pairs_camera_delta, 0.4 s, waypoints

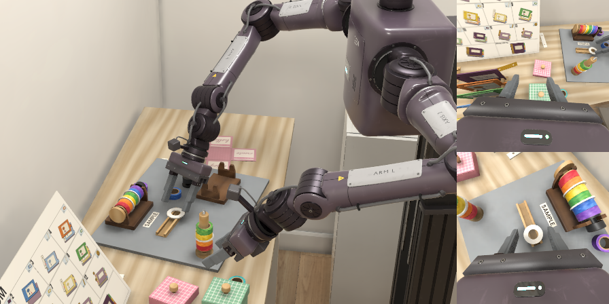R -136 131 1981, -35 94 5, -78 -32 54, 61. L -26 206 1556, -66 47 59, 38 -46 80, 58. Base. Camera 1171, 1 -86 -50

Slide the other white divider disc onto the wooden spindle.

R: position x=+1 y=+22 z=+14 rotation rx=+0.1 ry=+0.1 rz=-0.2 | L: position x=+0 y=+0 z=+0 | base forward=+0 left=+0 turn_left=+0.0
